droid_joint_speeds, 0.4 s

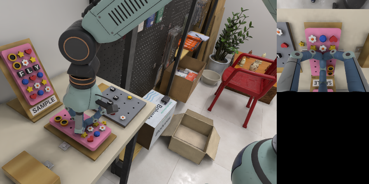R joints -40 40 89 -6 45 -33, 409 364 39, 0 1 -100, 22 98 1, 2, tips 0 -9 131, 8 5 131, -8 5 131. Torso joints 278. Base. Camera 71 549 464, 52 -60 -60, -67 -73 15

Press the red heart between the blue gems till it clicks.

[0.00, -0.11, 0.03, 0.01, 0.07, -0.01, 1.00, 0.000, 0.015, -0.011, -0.024, -0.013, -0.018, 0.021, -0.013, -0.018, -0.001, 0.000, 0.000, 0.000]
